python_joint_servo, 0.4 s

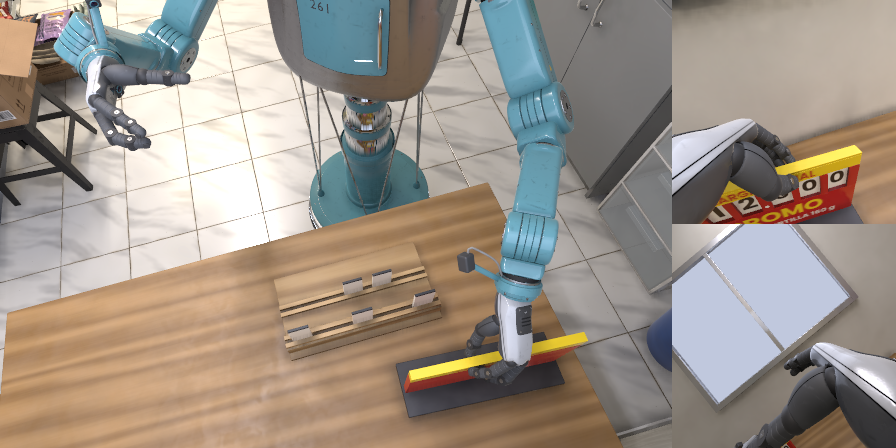R joints 49 20 -10 100 82 -57 52, 552 -85 486, -8 100 -6, 99 9 14, 96, tips 15 -12 123, 21 106 124, 4 106 125. L joints 43 37 -15 71 31 -58 53, 654 425 174, 35 -35 -87, -74 -67 -3, 12, tips 13 -34 124, 23 -60 126, 5 -62 124. Torso joints 361. Base. Camera 849 326 940, -41 -23 -88, -37 93 -8
right.servo_j([0.856, 0.357, -0.177, 1.740, 1.430, -0.991, 0.907])
right.gripper.move(0.096)
right.move_thumb(0.015, -0.012, 0.123)
right.move_index(0.021, 0.106, 0.124)
right.move_middle(0.004, 0.106, 0.125)
left.servo_j([0.754, 0.642, -0.255, 1.243, 0.542, -1.011, 0.924])
left.gripper.move(0.012)
left.move_thumb(0.013, -0.034, 0.124)
left.move_index(0.023, -0.060, 0.126)
left.move_middle(0.005, -0.062, 0.124)
torso.move(0.361)
base.move(0.000, 0.000, 0.000)

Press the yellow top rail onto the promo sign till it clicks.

left.servo_j([0.757, 0.655, -0.250, 1.273, 0.550, -1.043, 0.929])
left.gripper.move(0.026)
left.move_thumb(0.014, -0.023, 0.124)
left.move_index(0.023, -0.070, 0.125)
left.move_middle(0.005, -0.073, 0.125)
